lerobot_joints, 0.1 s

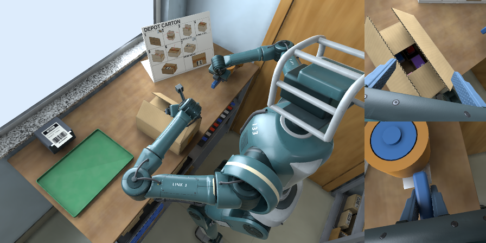R joints 78 59 -97 100 -121 94 133, 447 -404 64, 1 -48 -87, -100 -4 1, 22. L joints 79 36 -78 125 -120 74 47, 428 15 206, 43 -40 -81, -68 -73 0, 105. Torso joints 378. Base. Camera 99 557 1038, 28 -49 -82, -79 -60 9
{"right_j1.pos": 77.8, "right_j2.pos": 59.1, "right_j3.pos": -97.1, "right_j4.pos": 100.3, "right_j5.pos": -120.7, "right_j6.pos": 94.1, "right_j7.pos": 133.0, "right_grip.pos": 20, "left_j1.pos": 79.2, "left_j2.pos": 35.9, "left_j3.pos": -78.4, "left_j4.pos": 125.3, "left_j5.pos": -120.0, "left_j6.pos": 73.8, "left_j7.pos": 47.2, "left_grip.pos": 96, "t1.pos": 377.8, "forward.pos": 0.0, "left.pos": 0.0, "turn_left.pos": 0.0}

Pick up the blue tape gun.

{"right_j1.pos": 83.3, "right_j2.pos": 62.1, "right_j3.pos": -91.4, "right_j4.pos": 102.5, "right_j5.pos": -111.2, "right_j6.pos": 96.1, "right_j7.pos": 127.8, "right_grip.pos": 0, "left_j1.pos": 79.2, "left_j2.pos": 36.0, "left_j3.pos": -78.4, "left_j4.pos": 125.4, "left_j5.pos": -120.0, "left_j6.pos": 73.7, "left_j7.pos": 47.1, "left_grip.pos": 96, "t1.pos": 378.0, "forward.pos": 0.0, "left.pos": 0.1, "turn_left.pos": 0.0}
